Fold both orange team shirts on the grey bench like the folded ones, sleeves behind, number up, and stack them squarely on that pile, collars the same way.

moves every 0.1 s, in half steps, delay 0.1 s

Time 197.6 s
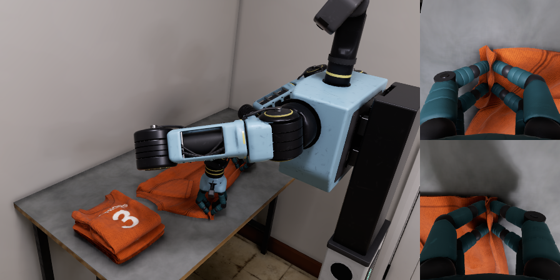C527 R543681559500600500579500439000t518491628i519507627m481508628r481492628e608595584 L511681488500600499401500511000t519509628i519493627m481492628r481508628e474597428

R500478500494500492500r500532477 L488458508498518496500
R498476501494500492500 L485454511498520495500
R496476502491500491500 L482456513495522494500
R495478502491500491500 L479460516495524494500
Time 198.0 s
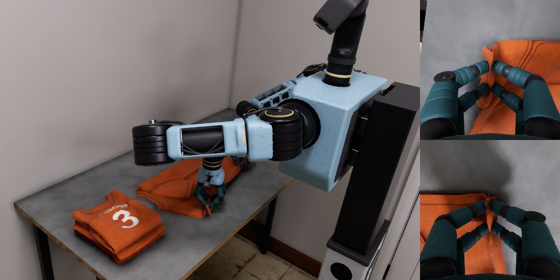C527 R543678559505600497579494439000t518491628i519506627m481508628r481492628e607594584 L510674489503600498402503521000t519509628i519493627m481492628r481508628e473594427

R493480503491500489500 L475464518495526494500
R494482505491500489500 L470464522495528494500
R491484504491500489500 L469466525493528494500
R490484507491500489500 L466468526493528494500
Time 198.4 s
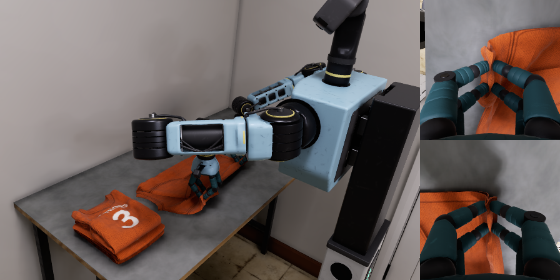C527 R542675560510599492579487440000t518491628i519507627m481508628r481492628e605593584 L505669492506600494406508534000t519509628i519493627m481492628r481508628e473590428

R490486507492500488500 L465472529493528494500
R490488507492500488500 L463476530493528494500
R490492507492500488500 L461482531493528494500
R490494507491500489500 L462488528495530494500
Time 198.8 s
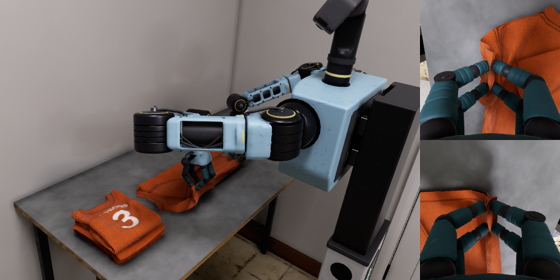C527 R540673561517598487578479441000t518491628i519507627m481508628r481492628e602593583 L499664497508599489413512548000t519509628i519493627m481492628r481508628e473588432

R490496507491500489500 L464494527494530492500
R490498507491500491500 L466500526494530492500
R490500507493500490500 L466504526494528492500
R491502509493500490500 L468506525495528494500
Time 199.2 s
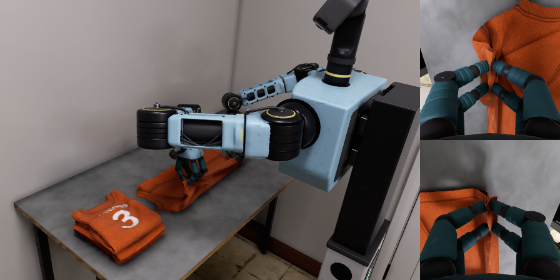C527 R538672562523596482576471442000t518491628i519507627m481508628r481493628e598593582 L494663502511598484423518561000t519509628i519493627m481492628r481508628e474588437

R489504509493500490500 L468510525497528493500
R489504509493500490500 L467512524497528493500
R488504508493500490500 L467514524496528491500
R490504507491500491500 L467516524494528492500
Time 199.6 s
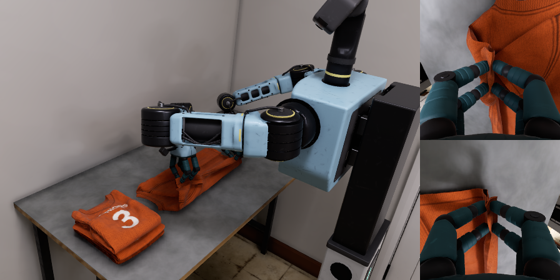C527 R537673564528593478574464443000t518491628i519507627m481509628r481493627e593595581 L488665506512597480434523572000t519509628i519493627m481492628r481508628e475589443

R490506507491500491500 L469518523494528492500
R490508507491500491500 L471520524495528494500
R490510507493500490500 L470526522495528494500
R489512505493500490500 L472530521494526492500
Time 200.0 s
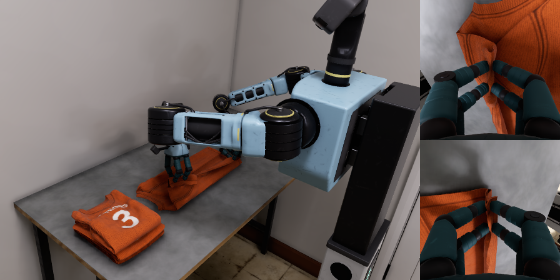C527 R535674565533591474572459445000t518491628i519507627m481509628r481493627e589596579 L483668509514596475446528579000t519509628i519493627m481492628r481508628e478592450

R492514506493500490500 L473534519494524492500
R494514505494500492500 L477532517495522494500
R495512502495500494500 L483528512496518495500
R496510502 L489522509498514496500
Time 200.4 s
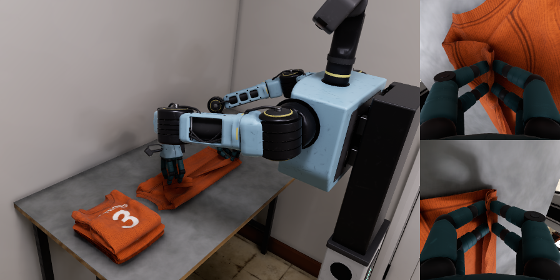C527 R533677566538588470569452447000t518491628i519507627m481509628r481493627e584599576 L478674513515594469460534585000t519509628i519493627m481492628r481508628e483595458

R498506501
L498506501500504500500
hold
hold
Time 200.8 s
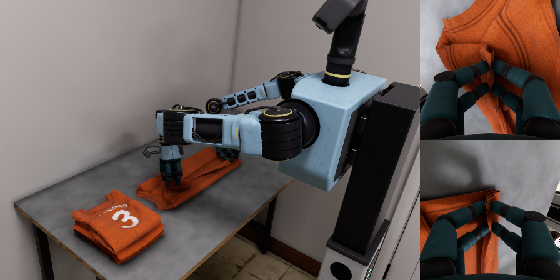C527 R533678567539587469569450447000t518491628i519507627m481509628r481493627e581600574 L477676514514593468464535586000t519509628i519493627m481492628r481508628e486598462

R502498499499500498500
hold
hold
hold
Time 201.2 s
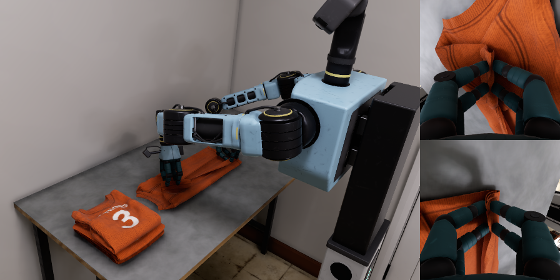C527 R533678567540586469569450447000t518491628i519507627m481509628r481493627e581600574 L477676514514594468464535586000t519509628i519493627m481492628r481508628e486598462

R501498497502500504500
R501496497504500505500t500521489i500471480m500469479r500529480 L501496497503500501500t499480489i500528481m500531479r500470479
R501494497505500506500t500518491i500475484m500473483r500525484 Lt499483491i500525485m500527483r500473483
R501494497505500506500t500516492i500477486m500475485r500523486 L500496496503500503500t499484492i500523486m500525484r500475485
R501494497505500506500t500511495i500483491m500482490r500517491 L503496497t500489495i500517491m500519490r500482490
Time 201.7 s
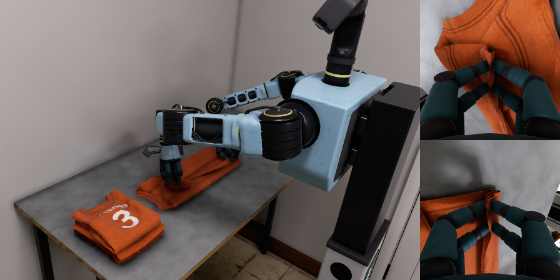C527 R533677567538588470570452447000t518491628i519507627m481508628r481492628e582599575 L477676514514594468464535586000t519509628i519493627m481492628r481508628e486597461

R501494497505500506500t501500500i500499499m500497499r500502499 L503496497503502503500t500500501i500501500m500503499r500497499
R502494499505500506500t500492503i500510503m500508503r500491503 L503494497t500508503i500490504m500491503r500508503
R502494499505500506500t500488503i500514504m500513504r500486504 L502494495503500501500t500512503i500486504m500487503r500513503
R502494499505498506500t500487502i500516503m500515503r500485503 L502494495503500501500t500512502i500484504m500485503r500514503
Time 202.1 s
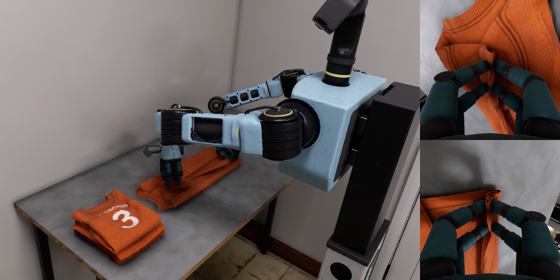C527 R532677567535590473571456445003t519489629i519509628m481509628r481491628e584598576 L477675514512594470464533587003t519511629i519492628m481491629r481509629e485597460

R501494497505500506500t500493501i500510502m500510502r500490502 L503496497503500501500t500507500i500491501m500491501r500509501
R501494497505500506500t500496500m500505500r500495500 L503496497503500503500t500504500i500495500m500495500r500505500
R501494497506500508500t500497500i500504500m500504500r500496500 L501496497505500502500t500503500i500496500m500496500r500504500
R502496499510500513500 L502496495511500504500i500497500
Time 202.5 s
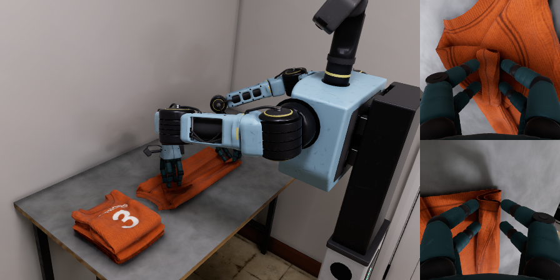C527 R532676567532592476573460444029t519477631i519522631m481523632r481477631e586597578 L477675514512595471463531588028t519522631i519478631m481478631r481522631e484596459

R503498497514500518500t500496500i500504500m500504500r500496500 L502498495516500506500t500504500i500496500m500496500r500504500
R503498497517500523500 L503500492521500508500
R503498497520500524500t500496500i500504500m500504500r500496500 L503500492524500509500t500504500i500495500m500495500r500505500
R503498497520500524500 L503500492526500510500
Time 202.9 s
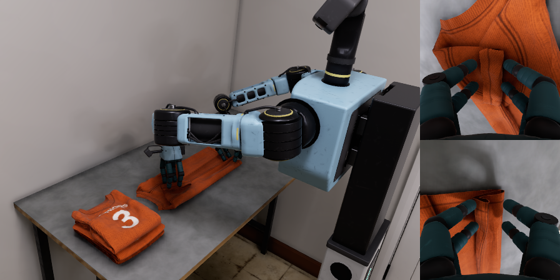C527 R532676567524595482576470442036t519473631i519526631m481526632r481474631e591596580 L477675514508597478463524590036t519526631i519474631m481474631r481526631e481595454

R503498497520500524500t500496500i500505500m500505500r500496500 L504500494526500510500t500504500i500495500m500495500r500505500
R503498497518500525500 L504500494526500510500
R503498497518500525500t500496500i500505500m500505500r500495500e534486511 L504500494526500508500t500505500i500496500m500496500r500505500e484488455
R503498497518500525500 L504500494526500508500i500497500m500497500
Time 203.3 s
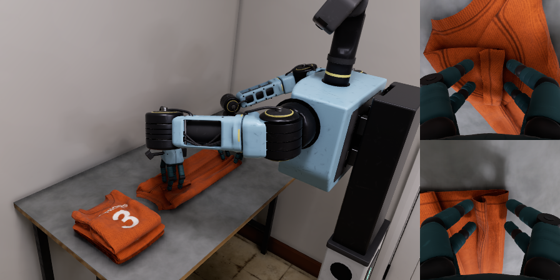C527 R532676567511599493579487440044t519470631i519530631m481530632r481470631e597594582 L478675513503600492462509592044t519530631i519470631m481470631r481530631e477593446

R505500496518500525500t500496500i500505500m500504500r500495500 L504500494526500508500t500504500i500495500m500495500r500504500
R503500497520500526500i500503500 L504502494524500509500r500503500
R503500497518500525500 L503502492524500509500i500497500m500497500
R503498497513500518500
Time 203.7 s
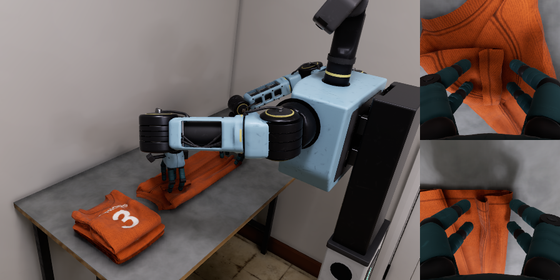C527 R532676567497600503579504439053t519466631i519535631m481534632r481466631e603592584 L478675513498600506462494592053t519535631i519466631m481466631r481534631e475592438

L500500496511500504500
hold
hold
L502498499
